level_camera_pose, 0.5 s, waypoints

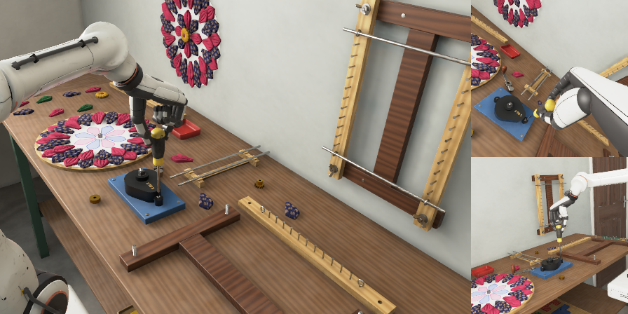R -169 494 932, 0 100 5, 69 -4 73, 12, tips 24 43 176, 22 89 178, 9 64 89, -14 62 79, -31 59 72. Base. Camera 1524, 3 50 86, 100 -5 0
R458624483500600505569496573012t500500500i500500500m500500500r500500500l500500500 B500500500

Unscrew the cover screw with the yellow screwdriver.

R457620483502600504591496541000t502536487i507464485l501499501
